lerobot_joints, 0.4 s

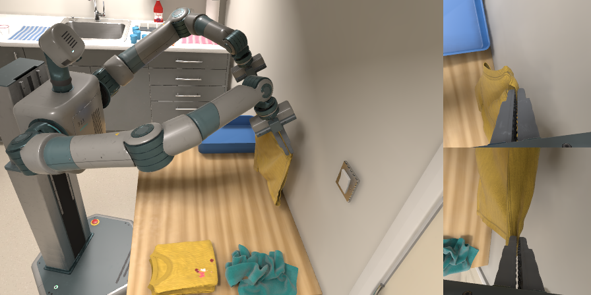R joints 111 13 -91 61 -91 76 -57, 841 -42 1166, 51 15 -85, 81 24 53, 4. L joints 131 40 -116 92 -89 77 -25, 735 311 1165, 51 15 -85, 81 24 53, 3. Torso joints 630. Base. Camera 704 -914 1798, -7 79 -61, 98 16 8
{"right_j1.pos": 111.4, "right_j2.pos": 13.3, "right_j3.pos": -90.8, "right_j4.pos": 60.6, "right_j5.pos": -91.3, "right_j6.pos": 76.3, "right_j7.pos": -57.3, "right_grip.pos": 3, "left_j1.pos": 131.0, "left_j2.pos": 39.7, "left_j3.pos": -116.1, "left_j4.pos": 92.2, "left_j5.pos": -88.8, "left_j6.pos": 76.9, "left_j7.pos": -24.8, "left_grip.pos": 2, "t1.pos": 630.4, "forward.pos": 0.0, "left.pos": 0.0, "turn_left.pos": 0.0}

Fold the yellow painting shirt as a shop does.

{"right_j1.pos": 111.4, "right_j2.pos": 13.5, "right_j3.pos": -90.8, "right_j4.pos": 60.8, "right_j5.pos": -91.3, "right_j6.pos": 76.3, "right_j7.pos": -57.4, "right_grip.pos": 3, "left_j1.pos": 131.0, "left_j2.pos": 39.6, "left_j3.pos": -116.1, "left_j4.pos": 92.3, "left_j5.pos": -88.9, "left_j6.pos": 76.9, "left_j7.pos": -24.6, "left_grip.pos": 0, "t1.pos": 630.4, "forward.pos": 0.0, "left.pos": 0.0, "turn_left.pos": 0.0}
